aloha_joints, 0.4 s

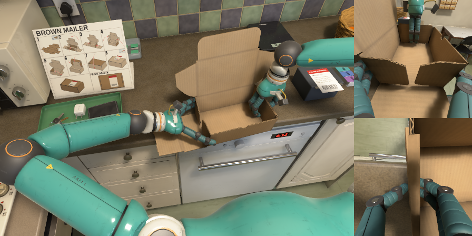R joints 150 68 -117 108 -56 68 138, 474 -149 967, -2 11 -99, -12 99 11, 11, tips 0 -17 145, 12 11 147, -12 11 147. L joints 134 87 -120 125 20 23 158, 447 60 991, 13 -93 -35, -99 -14 1, 126, tips 0 89 138, 12 -90 137, -12 -86 140. Torso joints 393. Base. Camera -15 183 1617, 62 -5 -79, -14 -99 -5
[2.331, 1.515, -2.099, 2.187, 0.341, 0.399, 2.753, 1.00, 0.000, 0.089, 0.138, 0.012, -0.090, 0.137, -0.012, -0.086, 0.140, 2.610, 1.193, -2.035, 1.886, -0.972, 1.180, 2.406, 0.09, 0.000, -0.017, 0.145, 0.012, 0.011, 0.147, -0.012, 0.011, 0.147, 0.393, 0.000, 0.000, 0.000]

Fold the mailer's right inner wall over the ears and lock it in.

[2.330, 1.515, -2.098, 2.187, 0.342, 0.398, 2.752, 1.00, 0.000, 0.090, 0.137, 0.012, -0.091, 0.135, -0.012, -0.087, 0.138, 2.577, 1.256, -2.010, 1.889, -0.932, 1.146, 2.347, 0.05, 0.000, -0.015, 0.143, 0.012, 0.007, 0.146, -0.012, 0.008, 0.145, 0.393, 0.000, 0.000, 0.000]
